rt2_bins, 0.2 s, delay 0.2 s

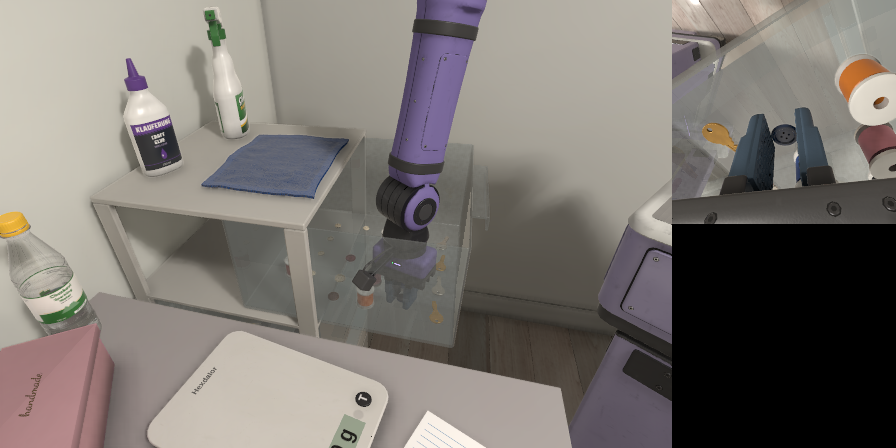R 599 349 28, -3 3 -100, 96 28 -2, 21. Camera 258 738 525, 67 -50 -56, -62 -78 -5

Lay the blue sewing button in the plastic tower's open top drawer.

0 129 128 125 126 128 130 217
